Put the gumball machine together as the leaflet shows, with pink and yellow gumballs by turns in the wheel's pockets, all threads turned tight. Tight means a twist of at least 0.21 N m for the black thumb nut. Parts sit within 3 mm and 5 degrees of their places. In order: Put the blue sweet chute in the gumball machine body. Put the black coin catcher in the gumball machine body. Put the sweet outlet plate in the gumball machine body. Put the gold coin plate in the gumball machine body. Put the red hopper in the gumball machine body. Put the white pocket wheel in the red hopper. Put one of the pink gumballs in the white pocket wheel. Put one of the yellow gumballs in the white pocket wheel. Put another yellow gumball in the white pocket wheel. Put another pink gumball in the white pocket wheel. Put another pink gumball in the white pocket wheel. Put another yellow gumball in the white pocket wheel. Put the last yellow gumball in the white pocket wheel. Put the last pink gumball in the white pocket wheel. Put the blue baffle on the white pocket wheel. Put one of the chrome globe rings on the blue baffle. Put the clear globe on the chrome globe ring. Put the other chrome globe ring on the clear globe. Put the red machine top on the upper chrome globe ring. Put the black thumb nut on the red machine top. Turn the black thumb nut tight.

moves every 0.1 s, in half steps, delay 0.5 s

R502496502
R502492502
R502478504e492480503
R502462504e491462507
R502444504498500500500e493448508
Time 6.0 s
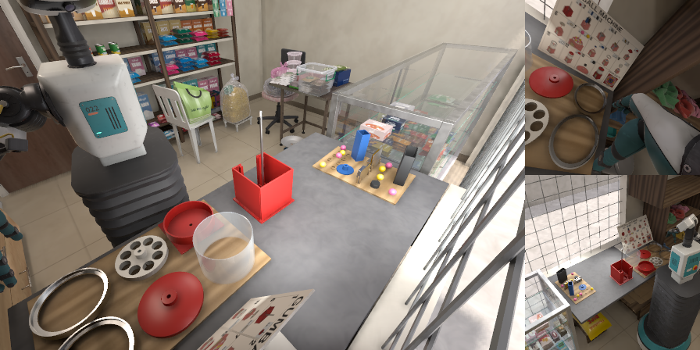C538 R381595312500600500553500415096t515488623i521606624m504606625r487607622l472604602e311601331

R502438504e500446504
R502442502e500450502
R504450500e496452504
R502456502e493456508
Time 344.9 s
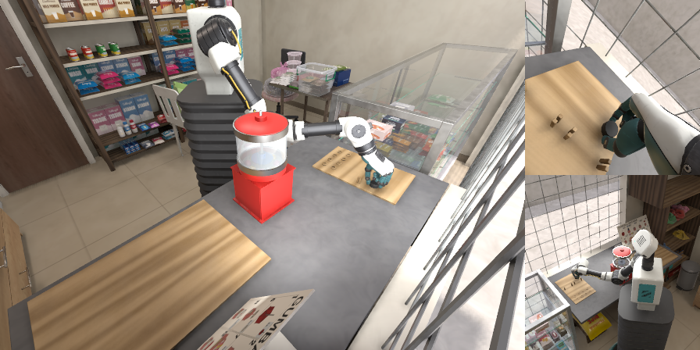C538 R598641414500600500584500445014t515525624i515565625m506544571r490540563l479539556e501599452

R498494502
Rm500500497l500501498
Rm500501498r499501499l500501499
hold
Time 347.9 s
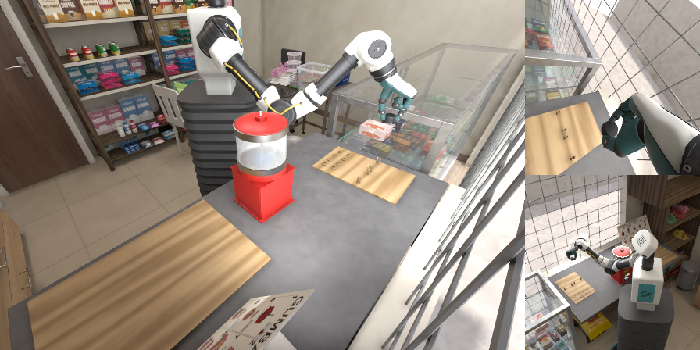C538 R598580423500600500599500487015t515525625i515565625m507545563r490543556l478542551e515583441

B476542429
B477541429
B479538434
B482532444
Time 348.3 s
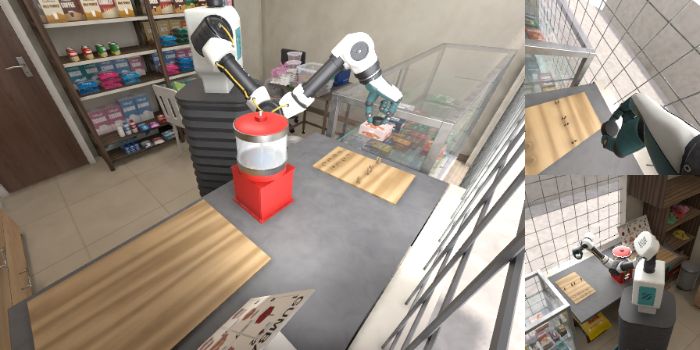C538 R579580416500600500597500474015t516525624i515565625m507545563r490543556l478542551e499583446

B485525457
B490516472
hold
R502500496500500502500
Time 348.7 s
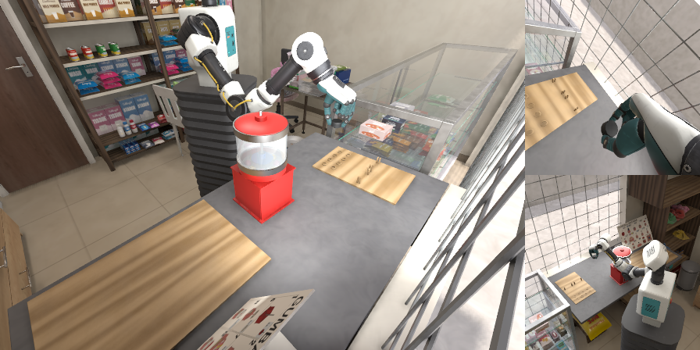C538 R550580413501600500590499457015t516525624i515565625m507545563r490543556l478542551e481583454

hold
hold
hold
hold
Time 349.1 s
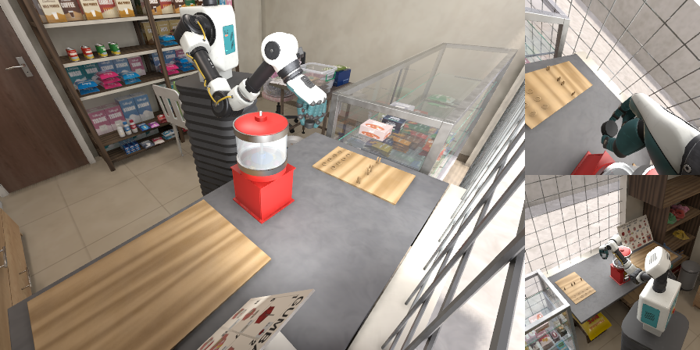C538 R533580414501600500585499447015t516525624i515565625m507545563r490543556l478542551e465583463

hold
hold
hold
hold
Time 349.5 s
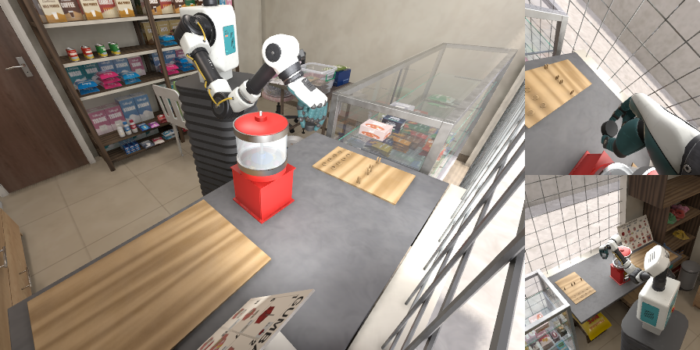C538 R534581412500600500585500448015t516525624i515565625m507545563r490543556l478542551e466583463

hold
R480472500498490500500
R460446495498480500500
R441424487498472498500
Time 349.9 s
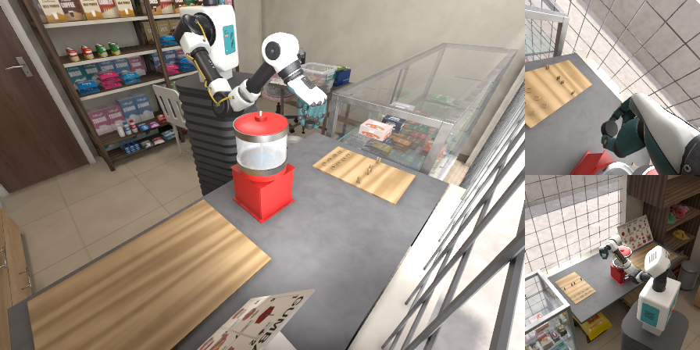C538 R533580413500600500585500448015t516525624i515565625m507545563r490543556l478542551e466583463

R431420485500470500500
R419426480500468500500
R410438475502466500500t499511498
R404450472502466500500
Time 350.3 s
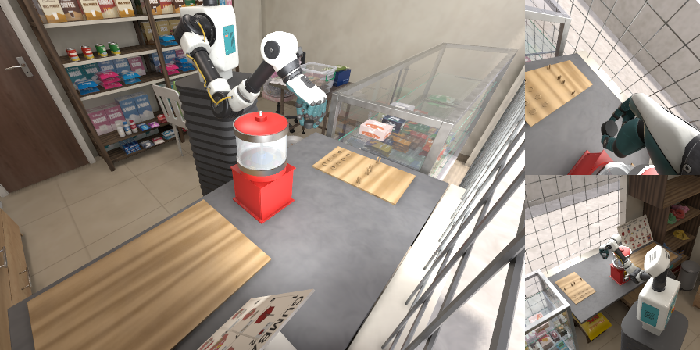C538 R532578412500600499587500451015t516525624i515565625m507545563r490543556l478542551e465582462

R402454472502466500500
R416468475500470498500
R433484479502478498500
R461494489502488500500
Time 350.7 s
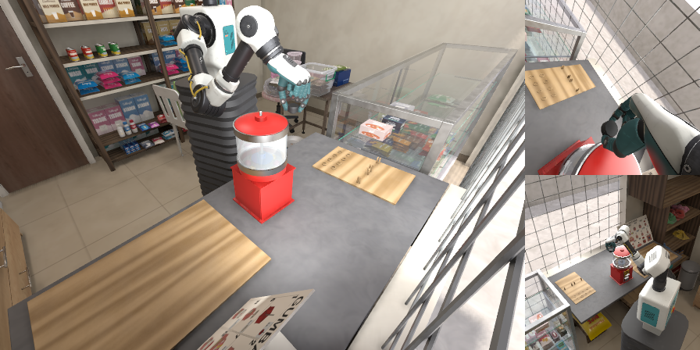C538 R518564408500600498595499470015t516525624i515565625m507545563r490543556l478542551e452573449

Rt502511497
hold
hold
hold
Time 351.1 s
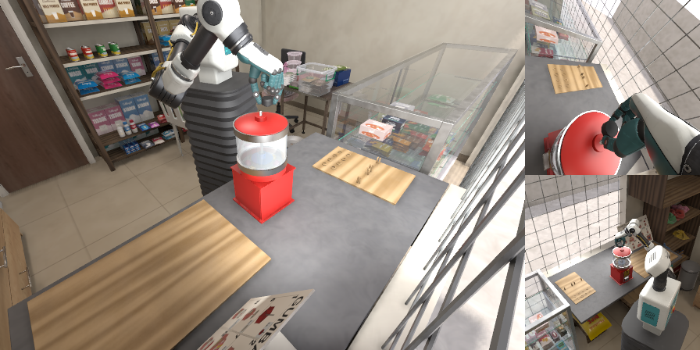C538 R499557402501600499600499492015t515525624i515565625m507545563r490543556l478542551e421556437

R500498500
R500500500
hold
hold
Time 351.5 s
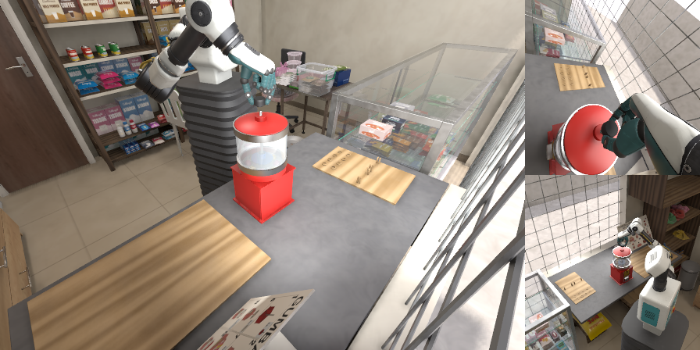C538 R497557401500600499600500494015t516525624i515565625m507545563r490543556l478542551e418553437

hold
hold
R500500504498498500500
R502506504496498500500
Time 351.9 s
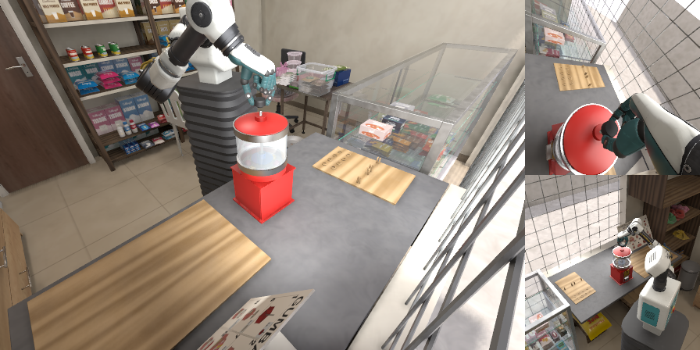C538 R497557401500600500600500494015t516525624i515565625m507545563r490543556l478542551e418554437

R502508502
R502508502
R500508502
R500510504
R500510504
R500508504
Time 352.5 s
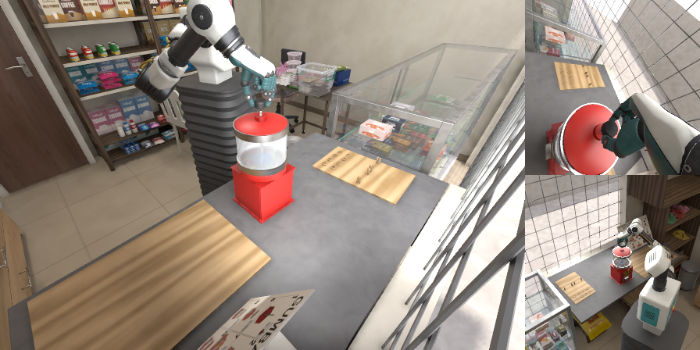C538 R497559401500600498600500495015t516525624i515565625m507545563r490543556l478542551e417554437

R502504502
hold
hold
Rt500510498i501490498m500500501
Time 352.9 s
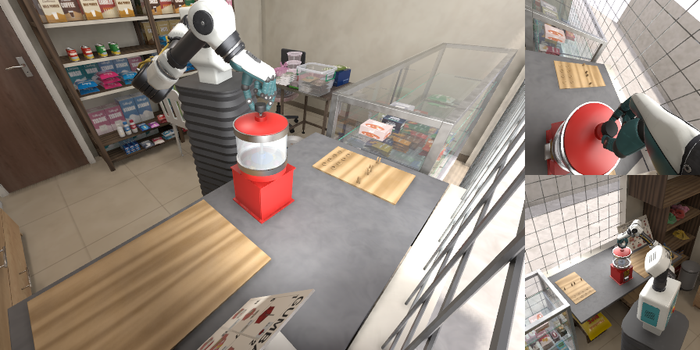C538 R497561401500600498600500495015t516525624i515565625m507545563r490543556l478542551e415554437

Rt500499500i500500499m500500502r500499501l500500501
Rt500495500i500505500r500499502l500499502
Rt496496500i505504500m500500503r500499503
Rt489500500i511501500l501499502
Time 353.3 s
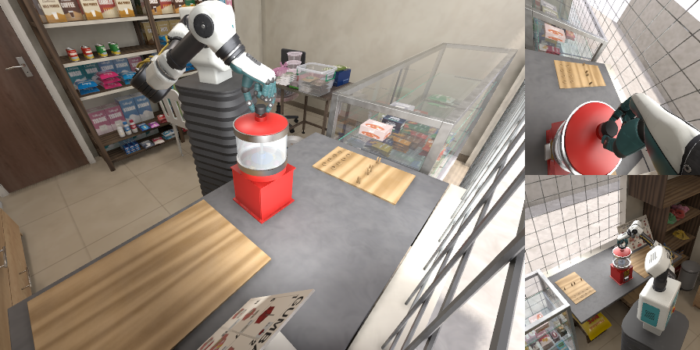C538 R497562401500600498600499495015t516525624i515565626m507545563r490543556l478542551e414553437

Rt484505500i515495500m500500502r500500502l501500502
Rt485508500i513493500m500500502
R500496504t493508500i506492500r500500501
Rt502510500i498490499r500500501l500500501
Rt508512499i493488497m500500501
Rt511508500r500500501
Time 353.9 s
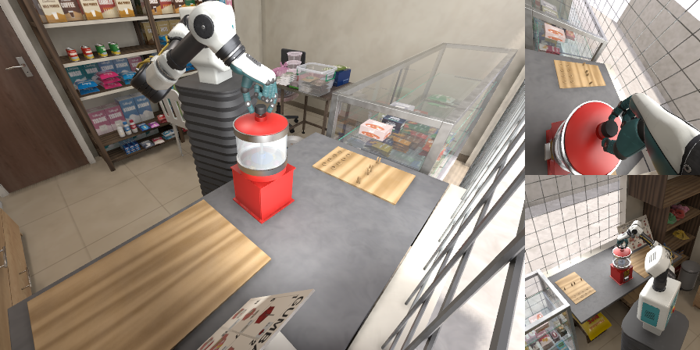C538 R497563401500600498600500495020t511521624i521569625m507545566r490542559l478541553e414554438

Ri494492497
Rt510506499i494492497
Rt511506498i493492496m500500501
Rt511507498i492492497l500500501
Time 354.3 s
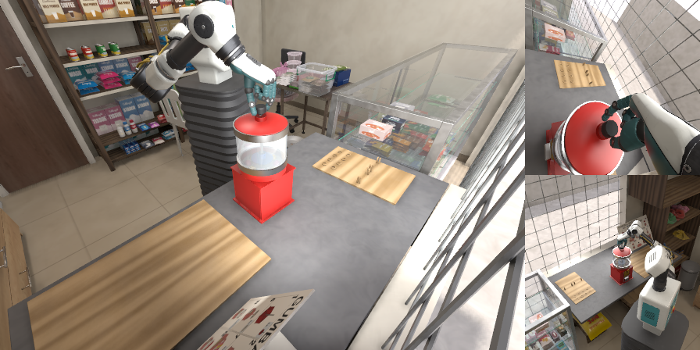C538 R497562401500600498600500495005t499531624i531559625m507545568r490542560l478541555e414553437

Rt512508497i492492496
Rt512509497i492491496
Rt512511497i494490497
Rt510512497i496489497
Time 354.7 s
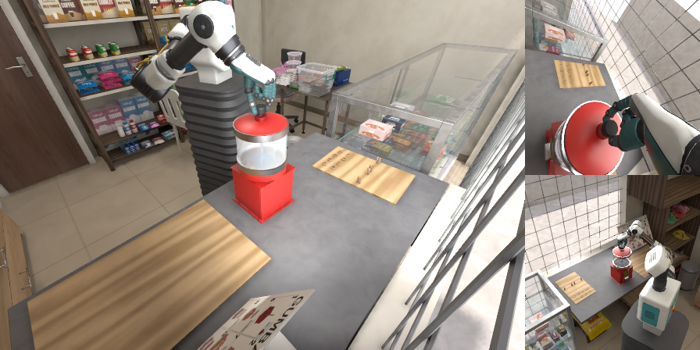C538 R497562401500600498600499495007t502530625i529560626m507545569r490542561l478541555e414553437

Rt505500500i497500500
Rt503498500i498502500
Rt502496500i499504500
Rt499497500i501503500
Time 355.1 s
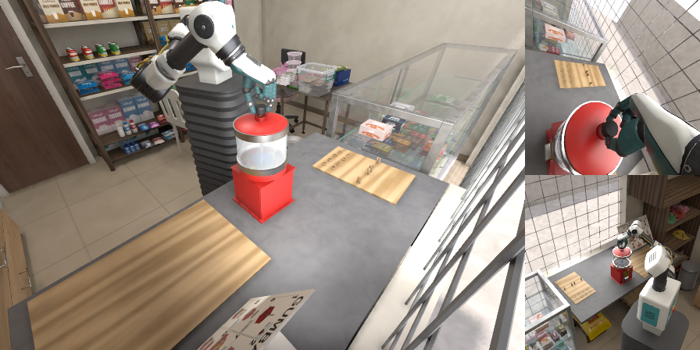C538 R497563401500600498600499495013t509526624i521564626m507545570r490542561l478541556e414553438

Rt492499500i508501500r500500501
Rt484503500i514497500
Rt483507499i516493499
Rt489509499i510492499
